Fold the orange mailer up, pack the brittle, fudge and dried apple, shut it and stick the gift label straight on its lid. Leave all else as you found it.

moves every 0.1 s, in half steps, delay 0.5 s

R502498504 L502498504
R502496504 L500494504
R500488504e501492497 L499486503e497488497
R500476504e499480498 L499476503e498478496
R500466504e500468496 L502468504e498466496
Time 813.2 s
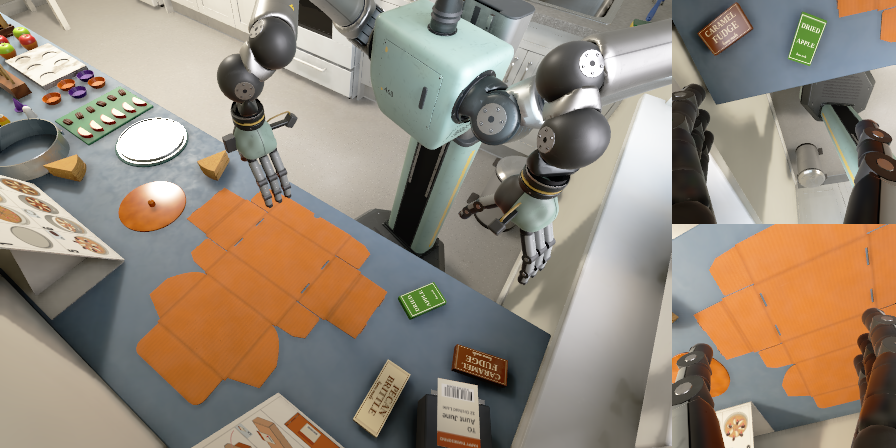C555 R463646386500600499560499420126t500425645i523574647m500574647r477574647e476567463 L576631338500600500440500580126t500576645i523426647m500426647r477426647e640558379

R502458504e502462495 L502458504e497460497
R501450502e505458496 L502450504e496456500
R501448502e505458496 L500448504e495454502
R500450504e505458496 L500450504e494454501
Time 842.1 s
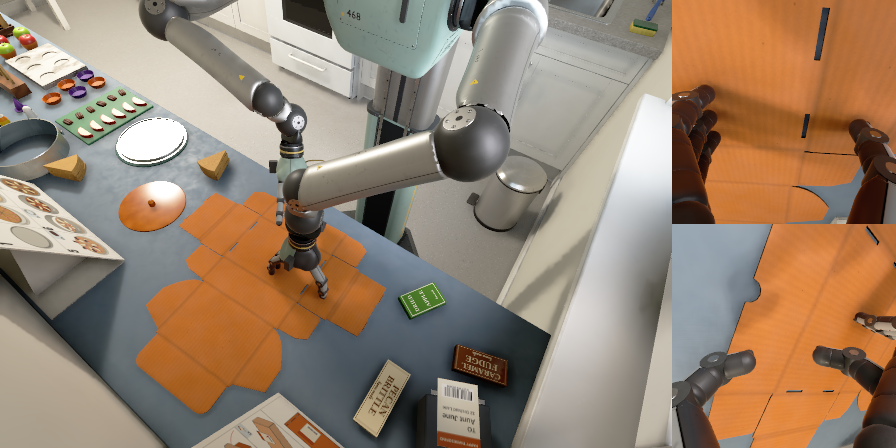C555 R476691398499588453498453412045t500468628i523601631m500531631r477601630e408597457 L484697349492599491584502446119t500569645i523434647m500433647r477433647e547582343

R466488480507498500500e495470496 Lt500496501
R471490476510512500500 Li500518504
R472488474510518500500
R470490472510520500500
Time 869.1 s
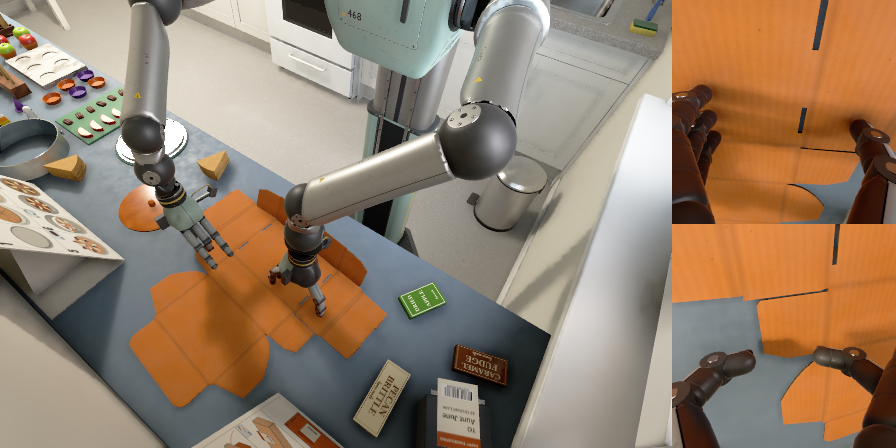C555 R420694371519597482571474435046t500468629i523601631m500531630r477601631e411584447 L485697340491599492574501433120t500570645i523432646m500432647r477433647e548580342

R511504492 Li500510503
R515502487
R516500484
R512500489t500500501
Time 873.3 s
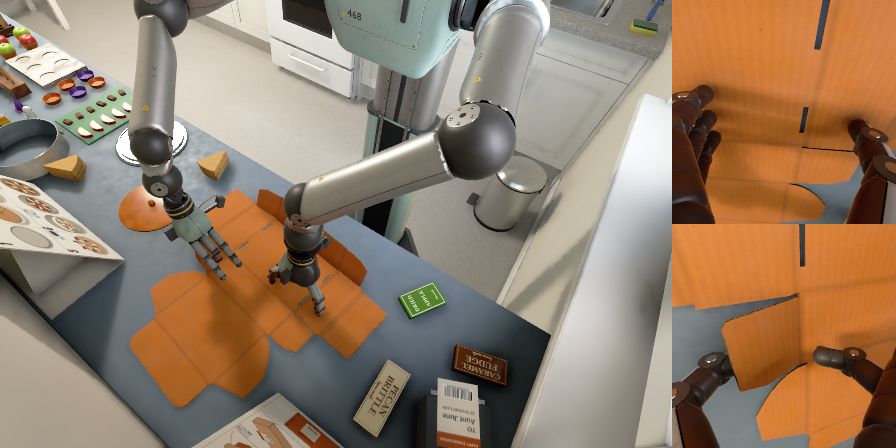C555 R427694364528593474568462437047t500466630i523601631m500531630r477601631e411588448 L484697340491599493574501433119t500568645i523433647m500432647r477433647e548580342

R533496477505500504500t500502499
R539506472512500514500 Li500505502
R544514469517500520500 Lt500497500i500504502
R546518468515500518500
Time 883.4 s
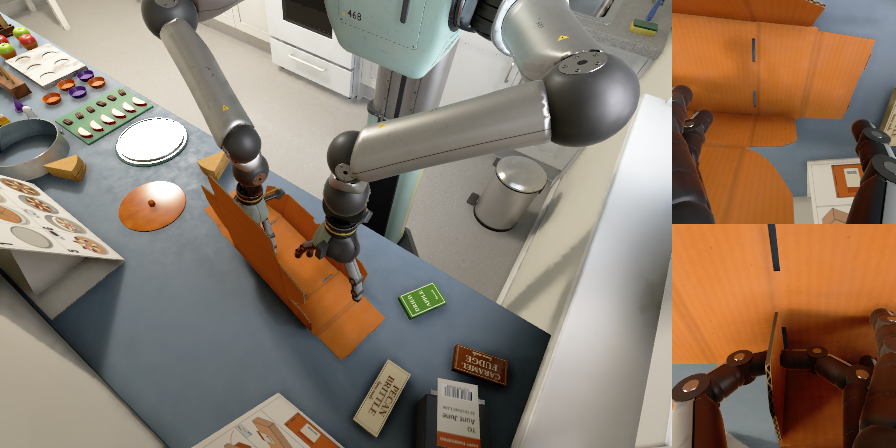C555 R448696380483598492567506426000t500488628i523579645m500504629r477577645e422585432 L504670339493599490571498429126t500574645i523409638m500427646r477409638e570560337

R500518503512500511500t500518488i500499500m500473478 L507500485510516507500t500493500m500507500
R500514503515498514500m500473477 L513502476514522512500t500490500i500498498m500510500
R501514502515500514500r500499500 L514504475515524514500t500490500m500510500
R502514503512500514500t500519487 L513506476515524514500t500491500m500510500
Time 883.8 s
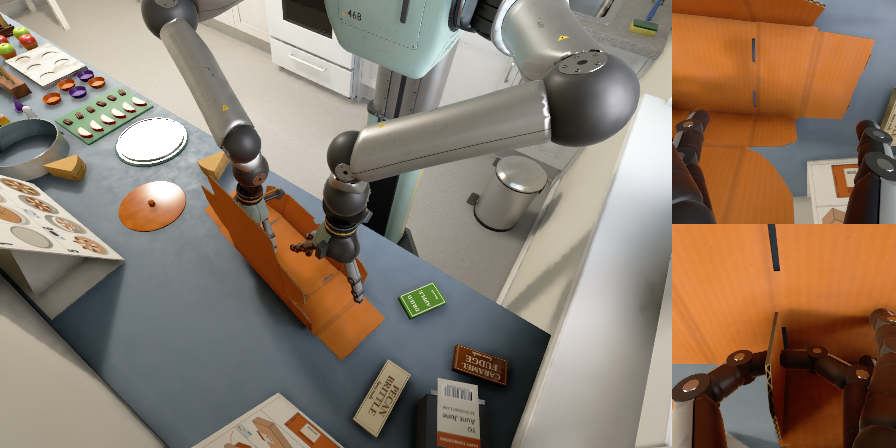C555 R448696380483598492567506426000t500488628i523579645m500504629r477577645e422585432 L504670339493599490571498429126t500576645i523398630m500426647r477402633e570560337

L508508477513526515500t500492500m500510500
R501516504508502511500 L507510478513524515500t500494500m500511500
L505514479513524515500t500494500m500511500
L501516480512524516500t500493499m500511497
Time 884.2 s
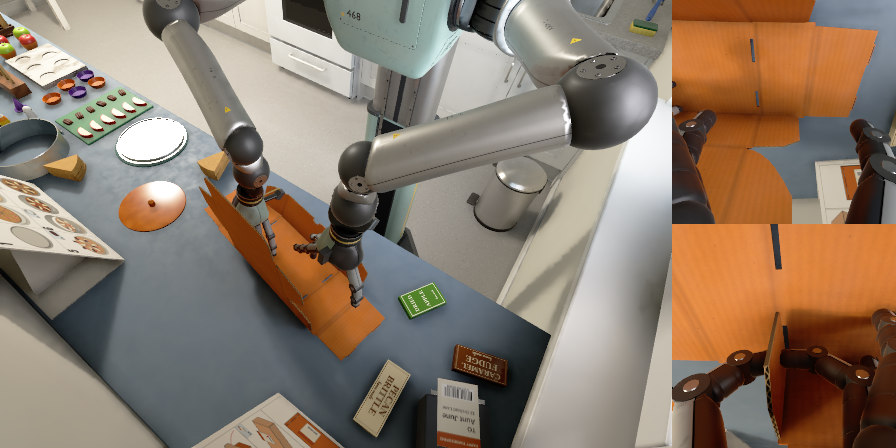C555 R448695379480598496567511427000t500488628i523581643m500504629r477578645e425584430 L505670336486599498561507421114t500567645i523401632m500435647r477402633e580561336

L499516481510524517500t500492499m500511493e510532500
L498518484511522519500t500492499m500511489
L496520488511522519500t500492499m500510487
L494522487509522520500t500491495m500504493
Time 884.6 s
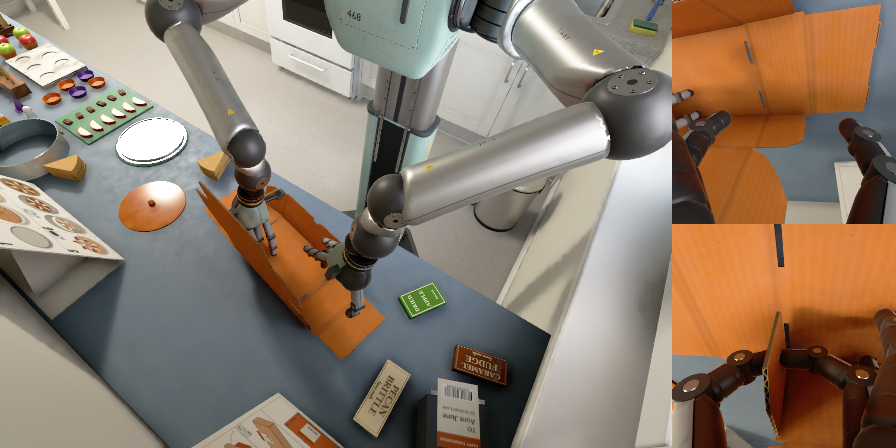C555 R448695379479598498567513427000t500488628i523581643m500504630r477577645e425584429 L506672331476596512544522413093t500558646i523400632m500448647r477402633e587565336

L493522490509522520500t500491492m500503495
L491522491509522520500t500491490m500502498
L490520493508522521500t500492490
L491522494509520523500t500496494
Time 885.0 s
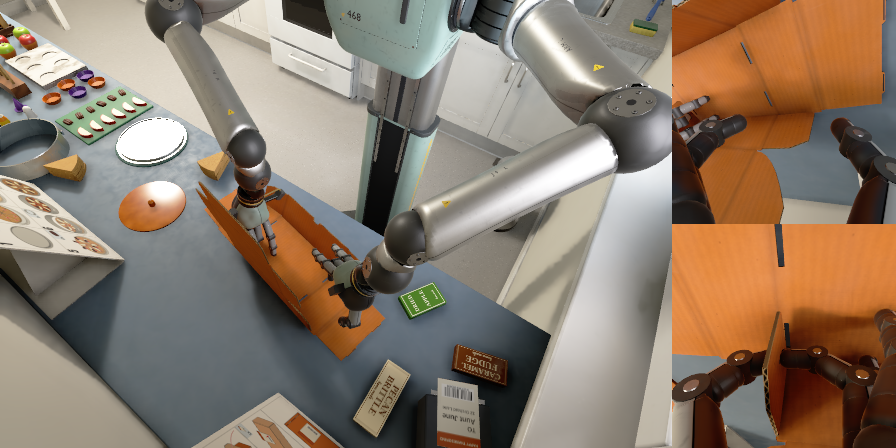C555 R448695379479598498567513427000t500488628i523581643m500504630r477577645e425584429 L506675327467591525525534409069t500550645i523400632m500464638r477402633e588571336

L491522494509520523500t500498496
L489522495507518524500t500498497
L488522496506518525500t500499501m500503499
L473522490505514521500t500496502i500500499m500509497r500498498
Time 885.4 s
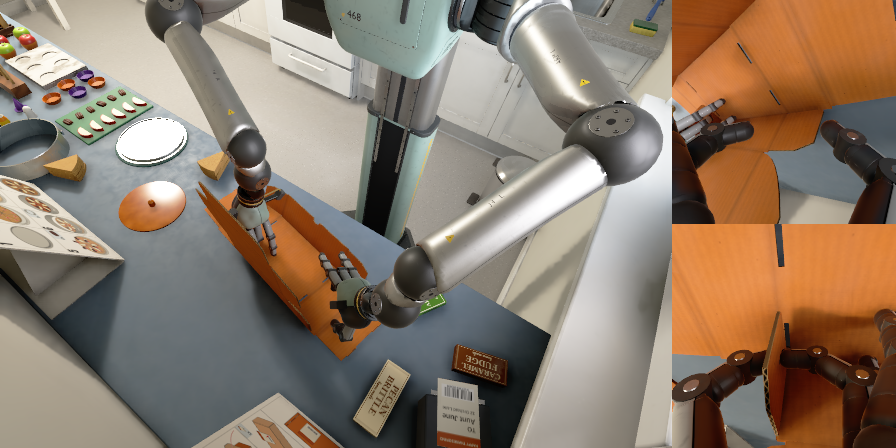C555 R448695379479598498567513427000t500488628i523581643m500504630r477577645e425584429 L504680325459583538503543410052t500538636i523400632m500468631r477402633e585577336

L448520471504508512500t500499499i500497497m500499500r500495496
L435514480501504509500m500497501r500496496
L441510517501504509500i500496496
L472506547501498509500r500496496
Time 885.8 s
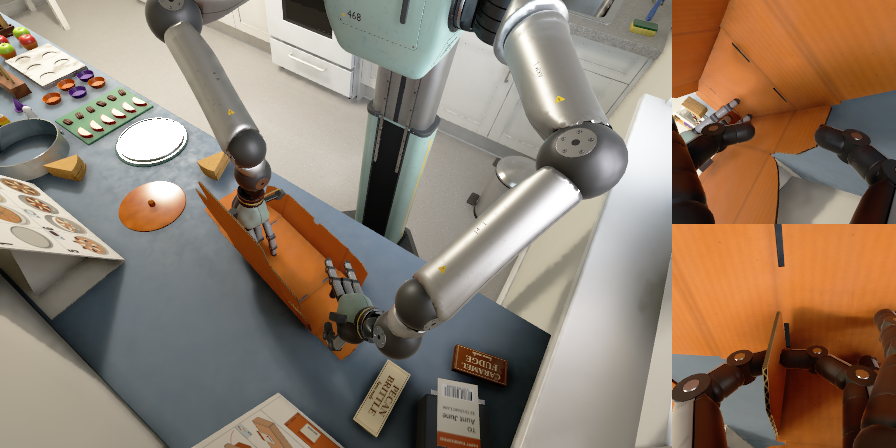C555 R448695379479598498567513427000t500488628i523581643m500504630r477577645e425584429 L502685324452572549482547414047t500534629i523400632m500469631r477402633e580585337

L513502557505488507500i500496496r500498498
L531498559510476503500i500496496
L523496564514464495500
L501494568517454486500r500498498
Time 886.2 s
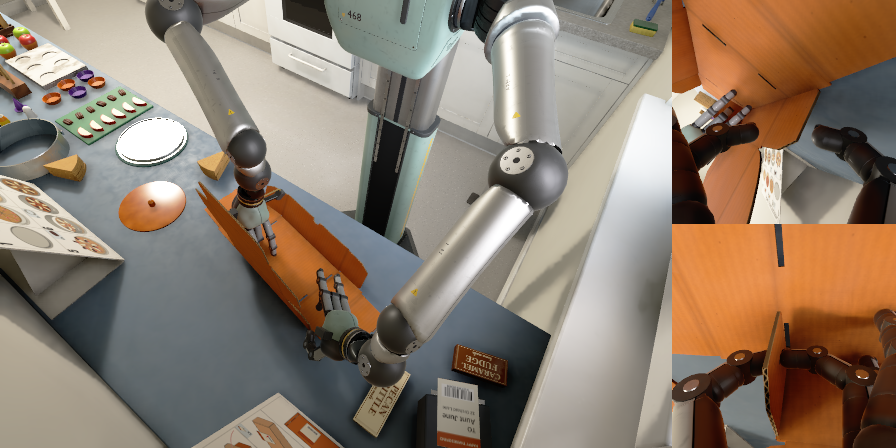C555 R448695379479598498567512427000t500488628i523581643m500504630r477577645e425584429 L491688321448566555471547416045t500532629i523401633m500470630r477401632e566593340

L477492565515448480500i500496496e561508511
L458494559512452479500i500494494e525508507
L442496553512458482500e495514503
L435498536511470488500
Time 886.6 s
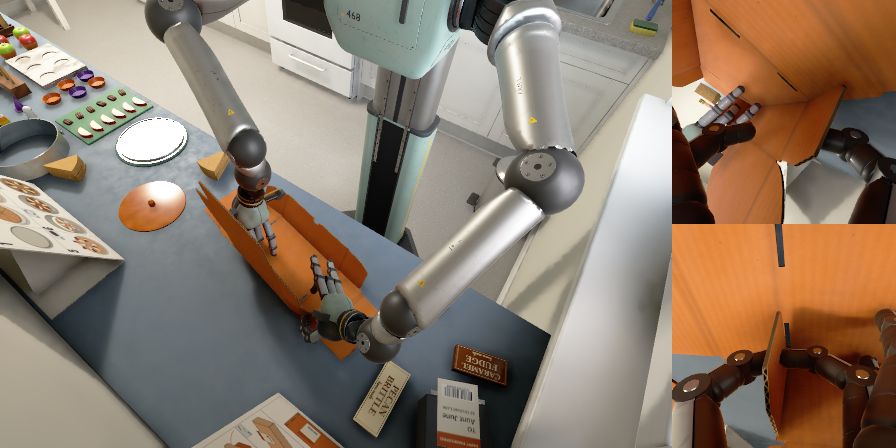C555 R448695379479598498567513427000t500488628i523581643m500504630r477577645e425584429 L492689333440562551479550416046t500533629i523402633m500469631r477403634e585594339

L434498517511480492500i500496496
L449498507509488496500t500499500
L477498502
hold
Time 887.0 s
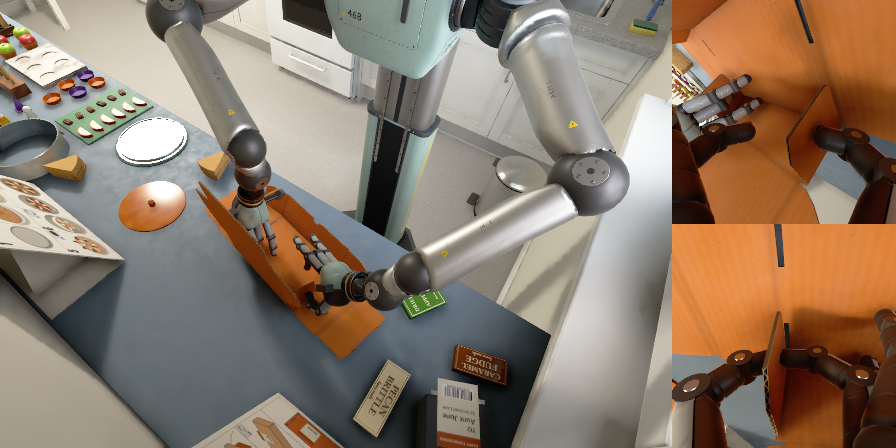C555 R448695379479598498567513427000t500488628i523581643m500504630r477577645e425584429 L486688346434567534518559421047t500533629i523402633m500469631r477405635e593597341

L502498499500500500500
L516500498497504502500i500496496
L540500498492508503500
L560502487490516507500
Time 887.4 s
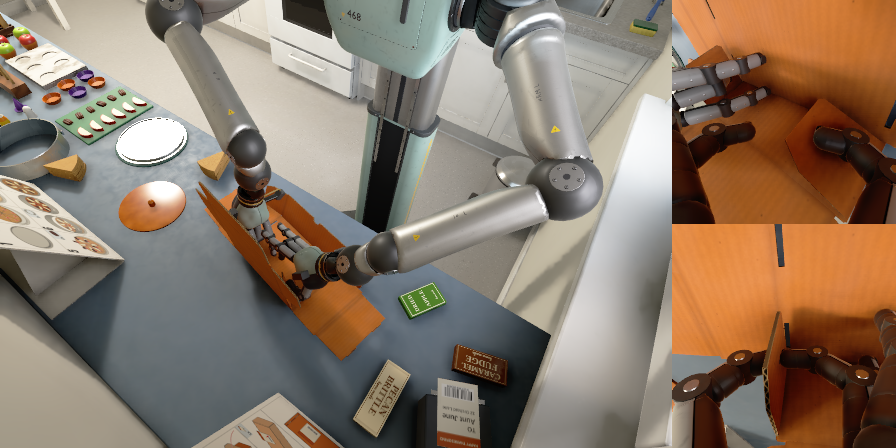C555 R448695379479598498567513427000t500488628i523582643m500504630r477577645e425584429 L474688349433568530531562428046t500533629i523401633m500469631r477405635e586599341

L566502473489526512500t500499501i500496496
L572498459506522501500t500500501
L577490453531506478500
L586486462543492464500t500501500i500496496e489466488
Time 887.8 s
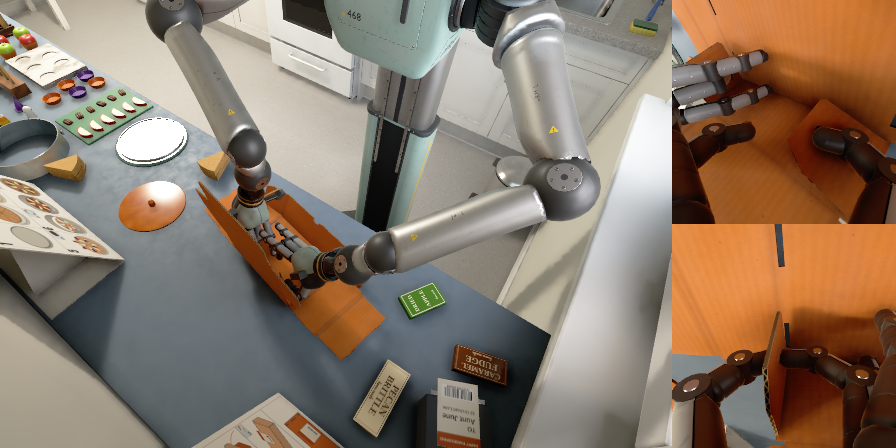C555 R448695379479598498567513427000t500488628i523582643m500504630r477577645e425584429 L476688349433568530529561427046t500533629i523402633m500469631r477405635e589598341

L603490476539486458500e507466493
L590496488527490466500i500494494e512478499
L547498497e502492499
L510498500504498495500
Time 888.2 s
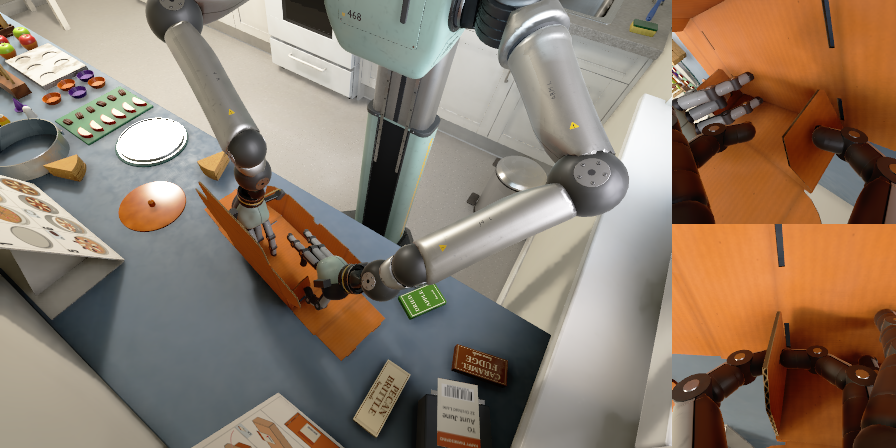C555 R448695379479598498567513427000t500488628i523581643m500504630r477577645e425584429 L492687343437566540518563424046t500532629i523402633m500469631r477405635e595594340

L500500503500500497500i500496496
hold
L498500501
L512502511500498497500
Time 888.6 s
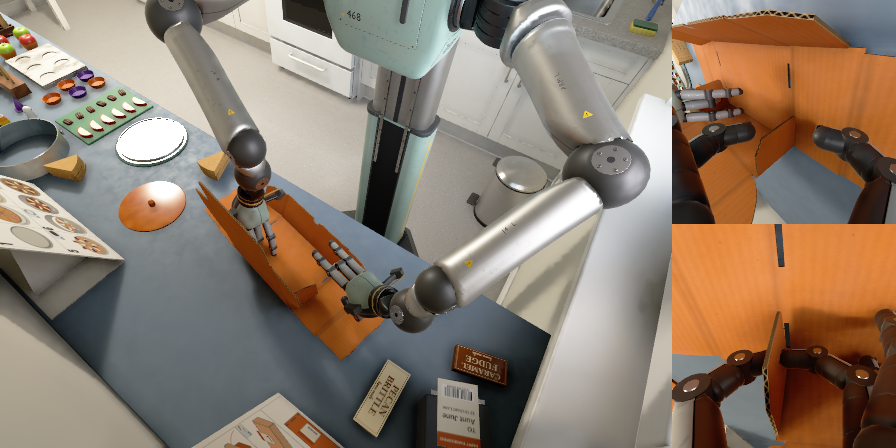C555 R448695379479598498567513427000t500488628i523581643m500504630r477577645e425584429 L510686338449569552540572443046t500533629i523402633m500469631r477405635e597589339

L536502526504494495500
L553502536505492494500i500496496
L555502540507492495500
L551504545506494498500
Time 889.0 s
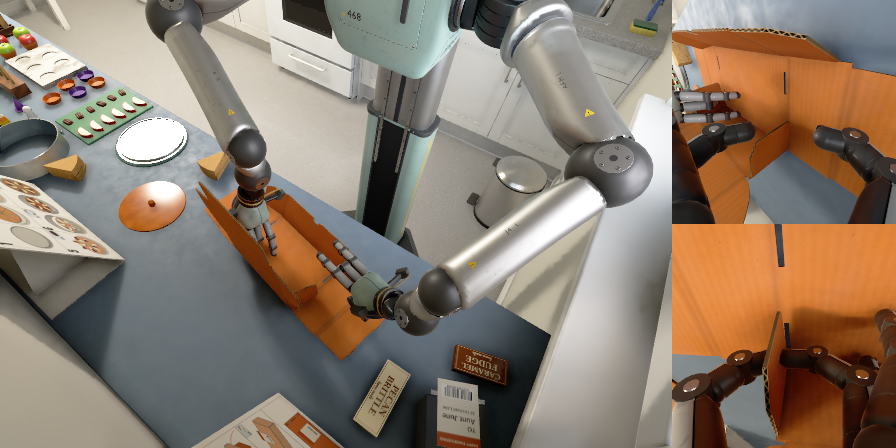C555 R448695379479598498567513427000t500488628i523581643m500504630r477577645e425584429 L511686338450569552541572444046t500533629i523401633m500469631r477405635e597589339

L543504550507498503500i500496496
L519504555
L481504553
L453504531i500496496e470510489
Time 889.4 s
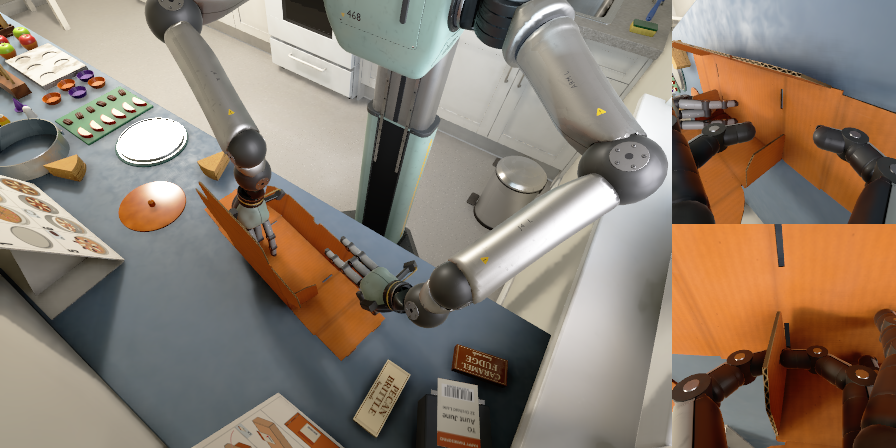C555 R448695379479598498567513427000t500488628i523581643m500504630r477577645e425584429 L519686344450570552546571447046t500533629i523402633m500469631r477405635e607589342

L438502492501500502500e447510481
L430500471500500500500
L427502473497500495500
L426500489494500495500i500496496
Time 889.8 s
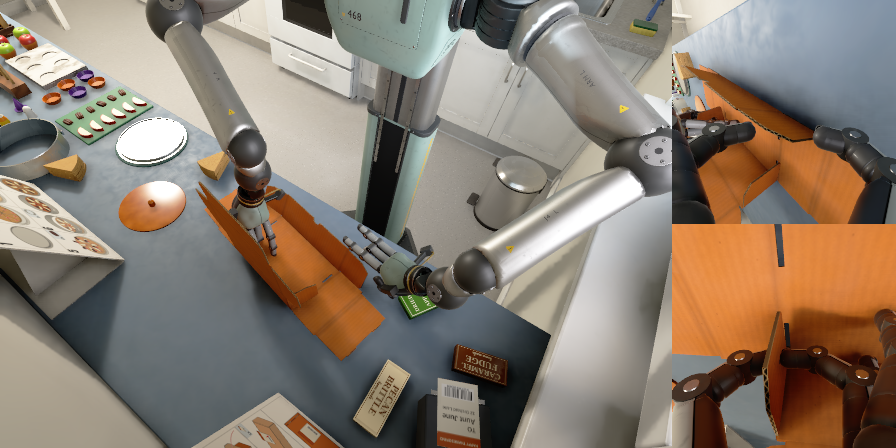C555 R448695379479598498567513427000t500488628i523581643m500504630r477577645e425584429 L525687355449568553546574451046t500533629i523402633m500469631r477405635e614590345

L430498508495500496500t500499499
L437498532496500498500
L449500549
L467500557i500496496
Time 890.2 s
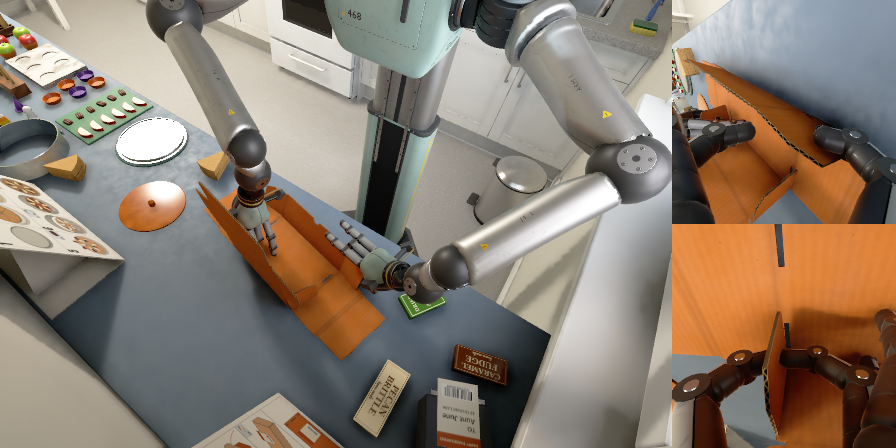C555 R448695379479598498567513427000t500488628i523581643m500504630r477577645e425584429 L512688353449568553547574451047t500533629i523402633m500469631r477405635e601592341

L486500564e500510503
L498500553e504506502
L500500524
L501500504
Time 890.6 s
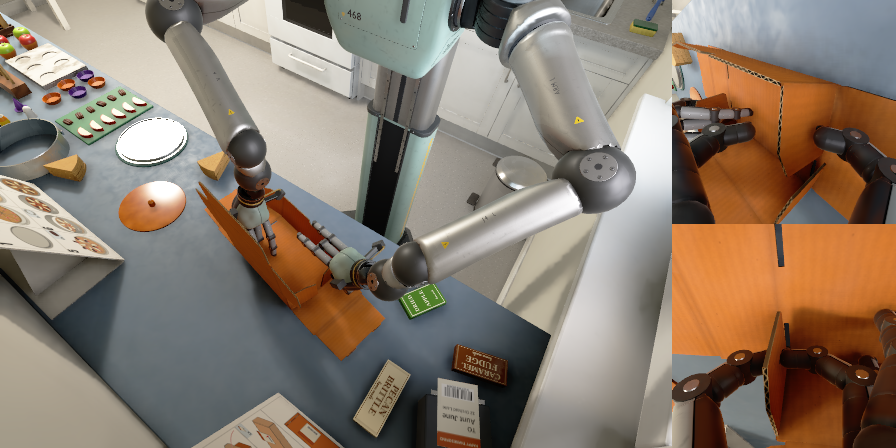C555 R448695379479598498567513427000t500488628i523581643m500504630r477577645e425584429 L498688357452571551549570448046t500533629i523402634m500469631r477405635e592595340

Lt500500501i500496497
L502500486
L501500460
L508500443i500496496
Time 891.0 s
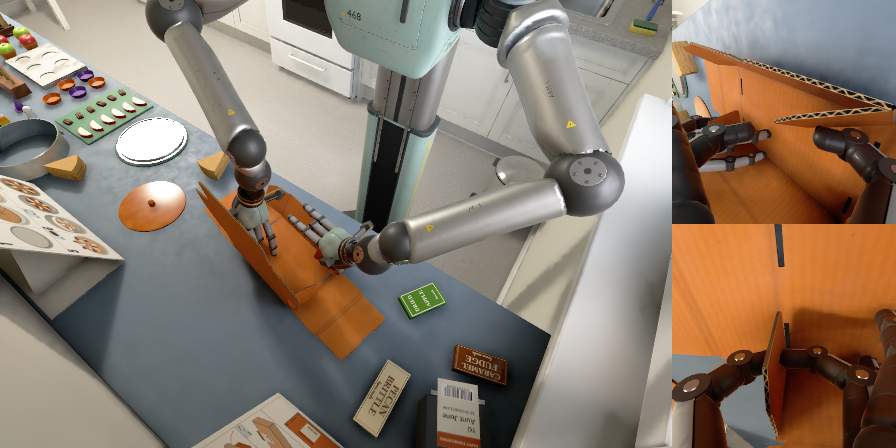C555 R448695379479598498567513427000t500488628i523582643m500504630r477577645e426584429 L494688368451571551549570448046t500533628i523403634m500469631r477405635e593596340

L525500441
L538498429497500495500i500496497
L541492405490500490500i500497498e494464492
L543490408483500483500i500497497
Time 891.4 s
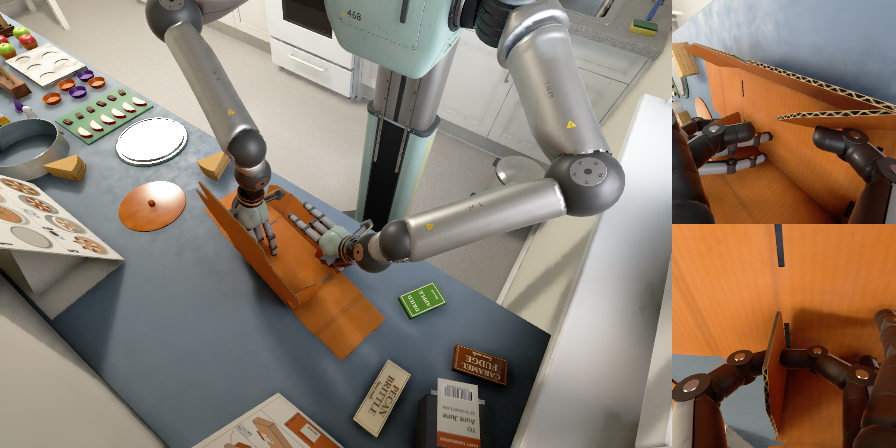C555 R448695379479598498567513427000t500488628i523582643m500504630r477577645e426584429 L495688366451571551549570448046t500533629i523401632m500469631r477405635e592595340

L552496434477500477500i500499499
L558500457473500475500i500498498
L559502463472500474500
L553506460474500474500
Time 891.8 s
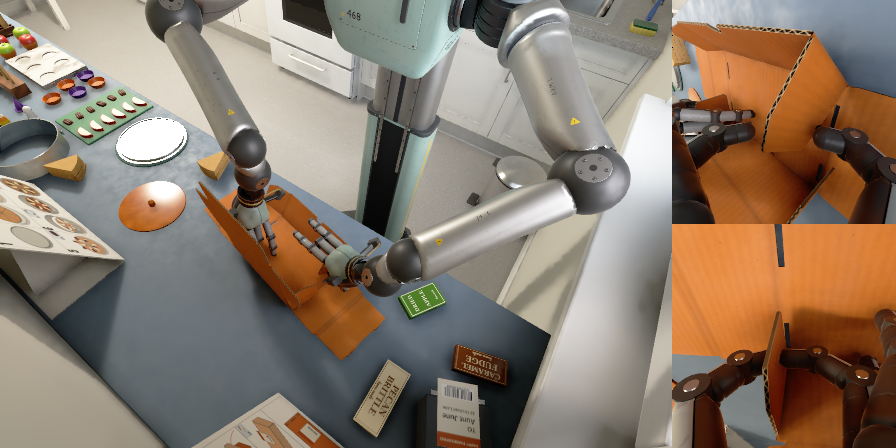C555 R448695379479598498567513427000t500488628i523582643m500504630r477577645e425584429 L501688350453573550550568447046t500533629i523399631m500469631r477405635e593591339

L539514458474500474500
L529520455474500474500
L528520453474500474500i500498499e461490493
L525518465479502481500i500499500e467488494
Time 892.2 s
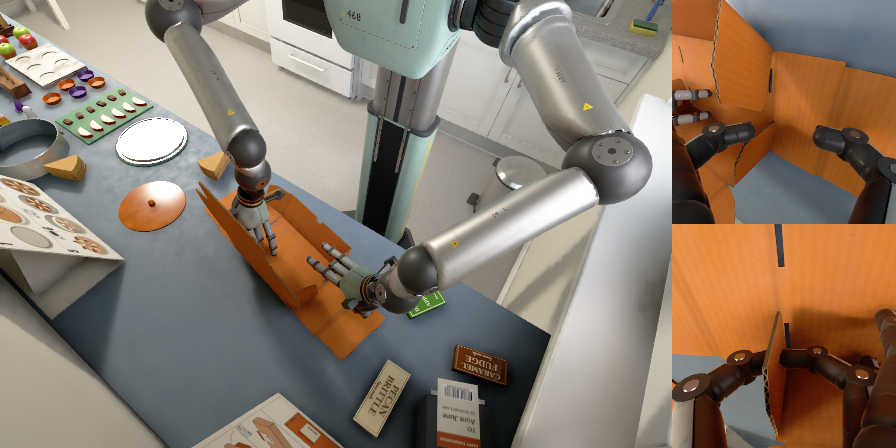C555 R448695379479598498567513427000t500488628i523582643m500504630r477577645e425584429 L512687336466587535560549437046t500533629i523399631m500469631r477405635e595583338

L510508483489500491500i500501500e480494497
Le492502499
Li500501500
Li500496497
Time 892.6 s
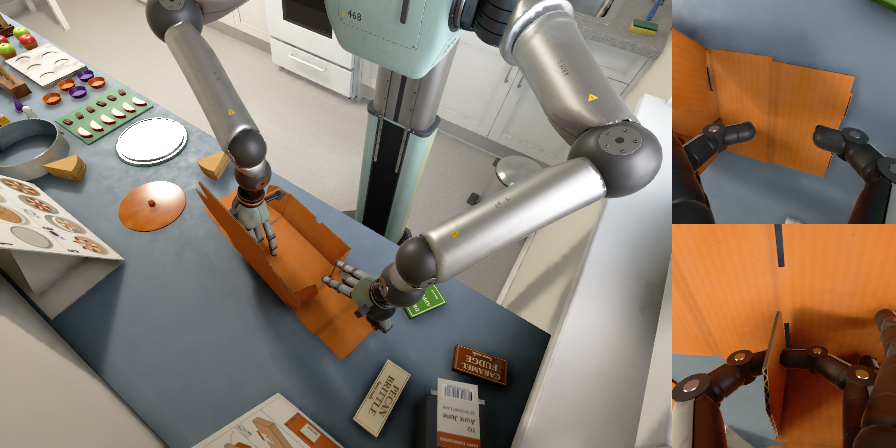C555 R448695379479598498567513427000t500488628i523582643m500504630r477577645e425584429 L521690326483597518567525430046t500533629i523396628m500469631r477405635e590581337

Li500496496
Li500497497
L500500503
hold
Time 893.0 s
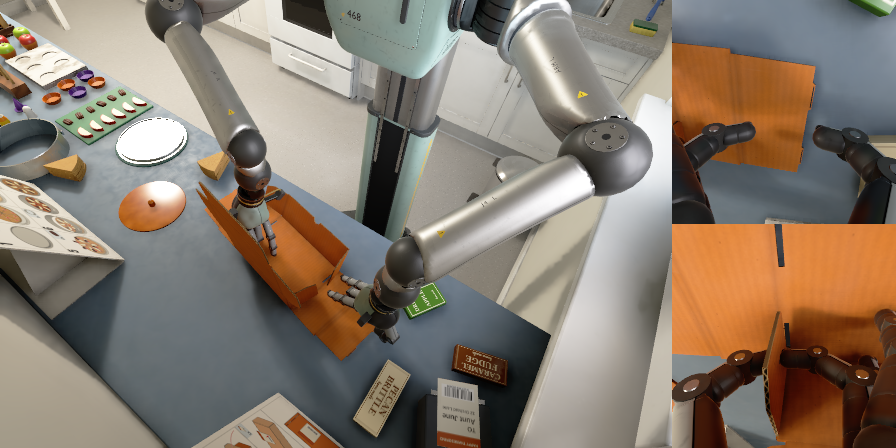C555 R448695379479598498567513427000t500488628i523582643m500504630r477577645e425584429 L524692322489599511568516429046t500533629i523400632m500469631r477405635e588580337

hold
hold
L499526496
L500552490
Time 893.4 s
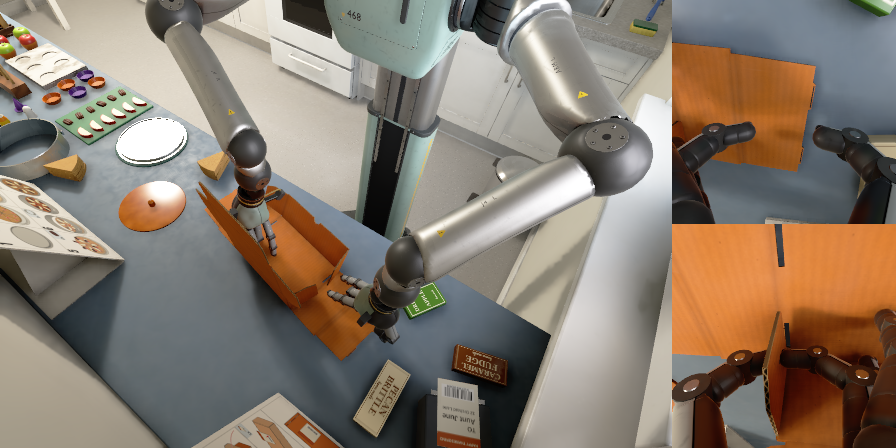C555 R448695379479598498567513427000t500488628i523582643m500504630r477577645e425584429 L524692322489599511568515429046t500533629i523398629m500469631r477405635e588580337

L501548494
L497530500
L493512507
L486506515
L482504520
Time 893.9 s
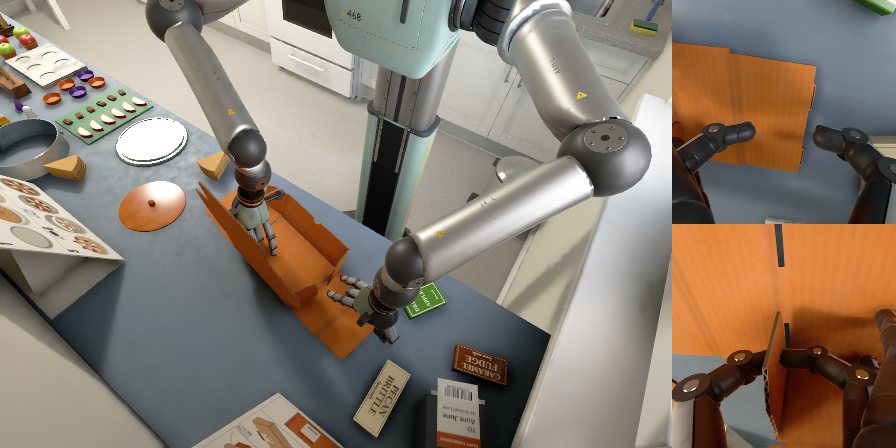C555 R448695379479598498567513427000t500488628i523582643m500504630r477577645e425584429 L524696322489599511568515429046t500533629i523397629m500469631r477405635e586583337

L485504520
L489504515
hold
Lt500496501
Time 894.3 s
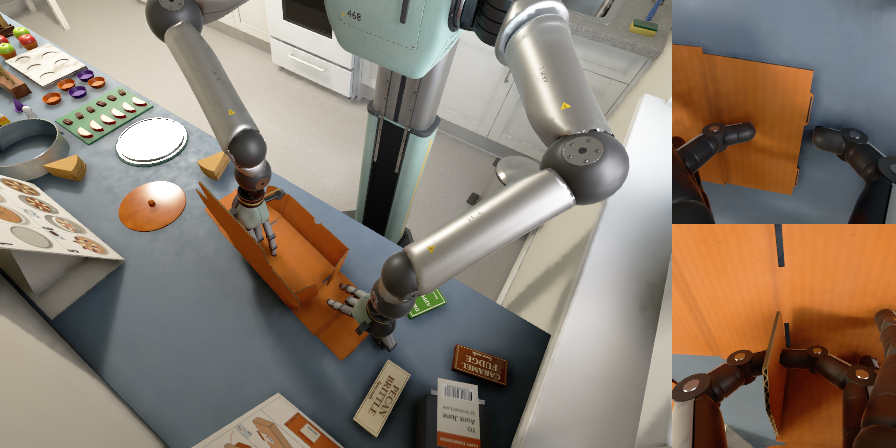C555 R448695379479598498567513427000t500488628i523582643m500504630r477577645e425584429 L523701322489599510568515429046t500532628i523397629m500469631r477405635e584585337

Lt500495501
L494504509t500494501
L496498508505500504500
L497492507506500505500t500493500
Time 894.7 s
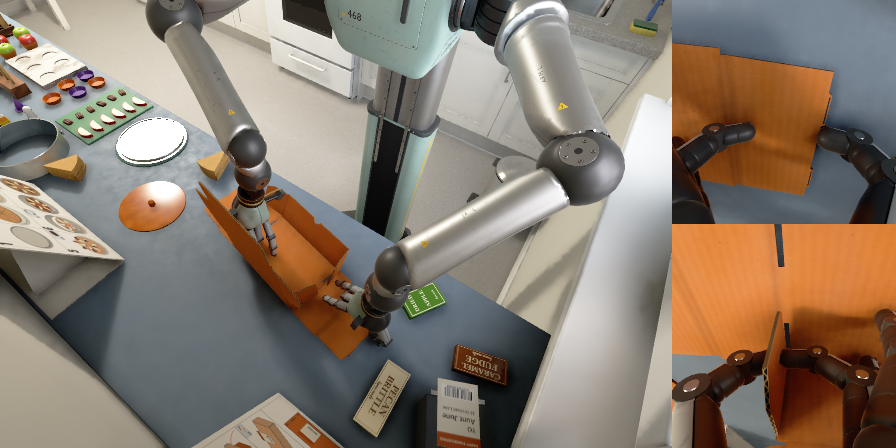C555 R448695379479598498567513427000t500488628i523581643m500504630r477577645e425584429 L521701323490599510569514429050t500536629i523397629m500469631r477405635e584585337

L499486506510500507500t500492499
L497480507514500512500t500492498
L496476505517500517500t500491498
L496474505519502521500
L497474507521502519500t500491497
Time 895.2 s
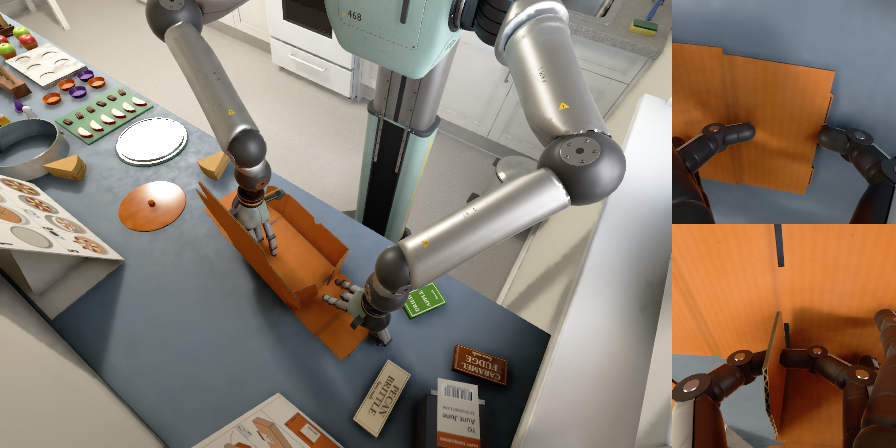C555 R448695379479598498567513427000t500488628i523581643m500504630r477577645e425584429 L521700323488599511568516429049t500536630i523397629m500469631r477405635e585585337

L496472508521500519500t500491497
L494470509522500521500
L493470510522500521500
L485472518523500523500
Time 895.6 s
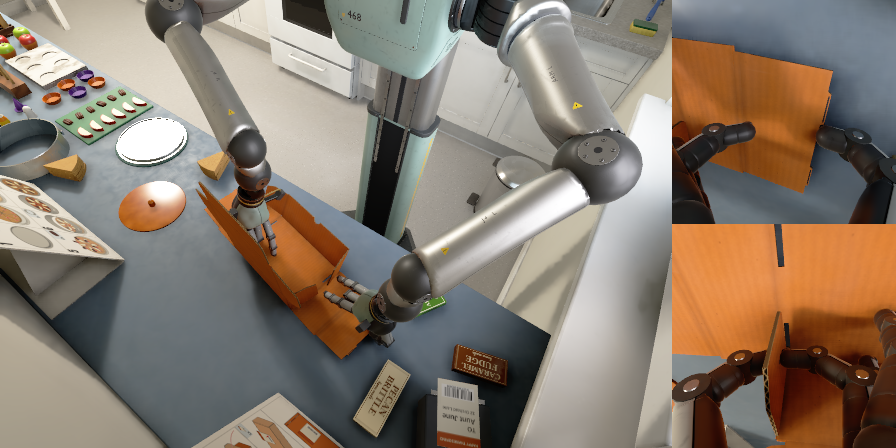C555 R448695379479598498567513427000t500488628i523581643m500504630r477577645e425584429 L521696323478595522566531431048t500535631i523397629m500469631r477405635e591585337

L477476526523500523500
L471490532519502516500t500497501
L468508537512502511500t500499503e482516498
L464520540t500503506
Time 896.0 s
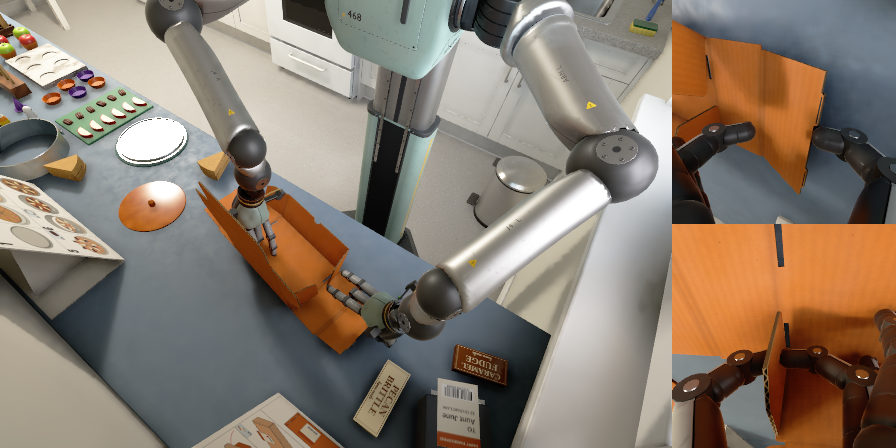C555 R448695379479598498567513427000t500488628i523581643m500504630r477577645e425584429 L521690324465586536560550438044t500531628i523397629m500469631r477405635e595585338

L466528539t500507508
L477520523t500509507
Lt500507504
Lt500506502
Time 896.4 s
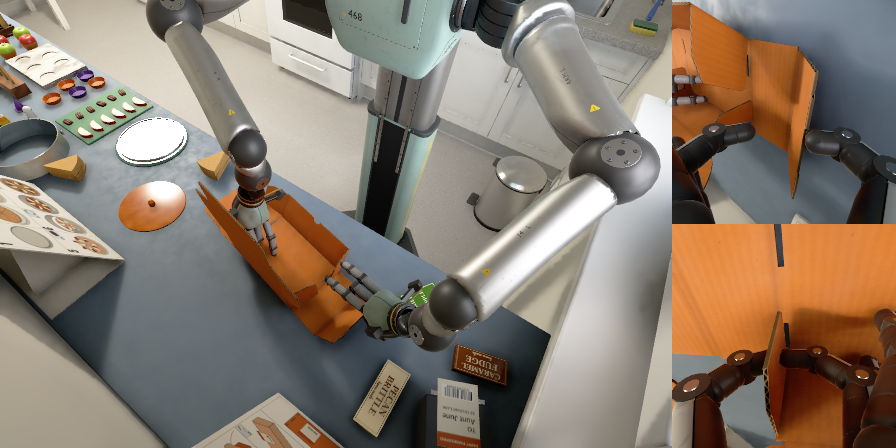C555 R448695379479598498567513427000t500488629i523581643m500504630r477577645e425584429 L517686327455577546553564445036t500523621i523397629m500469631r477405635e596586339

hold
hold
hold
hold
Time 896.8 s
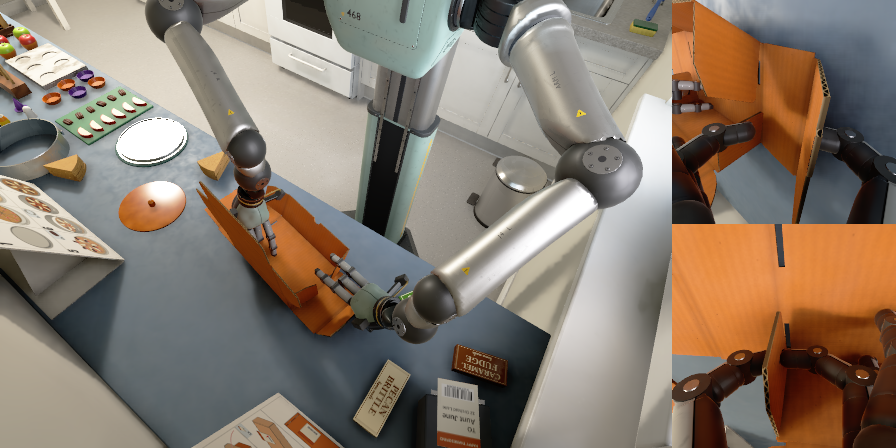C555 R448695379479598498567513427000t500488628i523582643m500504630r477577645e426584429 L512690332455576547552565445045t500532631i523397629m500469631r477405635e594589339

L499484513492520516500t500503504m500495504
L501466526479542532500t500507510m500492509
L505458531467556540500t500510513m500491512
L510458532461564542500t500511512m500490511
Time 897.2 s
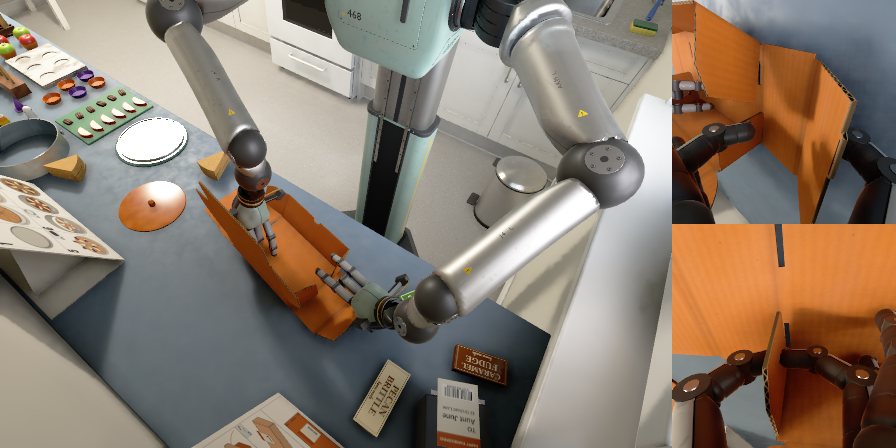C555 R448695379479598498567513427000t500488628i523582643m500504630r477577645e426584429 L513689332455576547552565445049t500535631i523397629m500469631r477405635e594589339

L513464532458566542500m500493507
L513470532456564541500t500500503
L511478536452558539500t500496500
L510490539449550536500t500490498e540476511
